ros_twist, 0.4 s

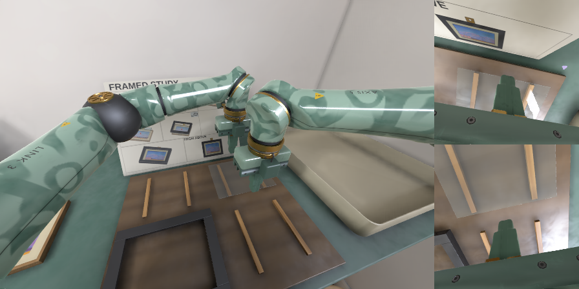R 518 -8 64, 0 0 -100, 51 -86 0, 0. L 658 75 65, 1 1 -100, 51 -86 -1, 0. Base. Camera 259 23 368, 79 21 -58, 26 -97 0

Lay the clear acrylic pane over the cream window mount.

right_twist: {linear: {x: 0.005, y: 0.000, z: -0.053}, angular: {x: 0.00, y: 0.00, z: 0.00}}
right_gripper: {position: 0.000}
left_twist: {linear: {x: 0.006, y: -0.002, z: -0.054}, angular: {x: 0.00, y: 0.00, z: -0.01}}
left_gripper: {position: 0.000}
cmd_vel: {linear: {x: 0.000, y: 0.000}, angular: {z: 0.000}}
